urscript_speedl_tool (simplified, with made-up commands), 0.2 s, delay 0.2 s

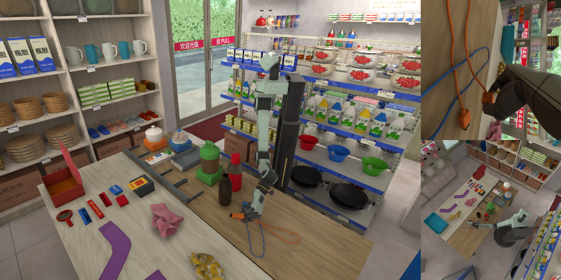R 162 974 872, -75 67 0, 2 2 -100, 14, tips 20 33 148, 21 79 150, 8 54 76, -13 51 68. Base. Camera 1043, -1 49 87, 100 1 0

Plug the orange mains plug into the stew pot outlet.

speedl(in_tool([0.098, -0.054, -0.128, 0.22, -0.13, -0.67]), a=5)
rq_move(255)
set_thumb([0.000, 0.000, 0.000])
set_index([0.000, 0.000, 0.000])
set_middle([0.000, 0.000, 0.000])
set_ring([0.000, 0.000, 0.000])
set_base([0.000, 0.000, 0.00])
